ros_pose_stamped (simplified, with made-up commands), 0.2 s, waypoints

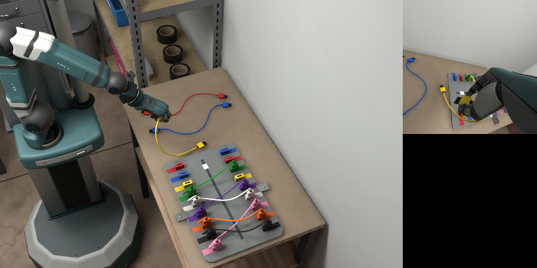R 219 406 221, -13 15 -98, 63 78 4, 11, tips 16 29 124, 15 64 125, 6 45 62. Base. Camera 1292 123 1434, -60 24 -76, 38 92 0
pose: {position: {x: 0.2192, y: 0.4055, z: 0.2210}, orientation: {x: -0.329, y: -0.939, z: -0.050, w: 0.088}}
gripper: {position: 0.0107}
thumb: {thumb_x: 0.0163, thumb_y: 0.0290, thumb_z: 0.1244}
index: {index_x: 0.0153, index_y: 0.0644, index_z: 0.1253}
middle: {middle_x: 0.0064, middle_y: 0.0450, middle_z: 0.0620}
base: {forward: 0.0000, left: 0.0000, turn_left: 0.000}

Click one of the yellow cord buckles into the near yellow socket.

pose: {position: {x: 0.2156, y: 0.4038, z: 0.1949}, orientation: {x: -0.267, y: -0.962, z: -0.033, w: 0.044}}
gripper: {position: 0.0000}
thumb: {thumb_x: 0.0180, thumb_y: 0.0444, thumb_z: 0.1201}
index: {index_x: 0.0175, index_y: 0.0496, index_z: 0.1209}
middle: {middle_x: 0.0063, middle_y: 0.0450, middle_z: 0.0619}
base: {forward: -0.0001, left: 0.0000, turn_left: 0.000}
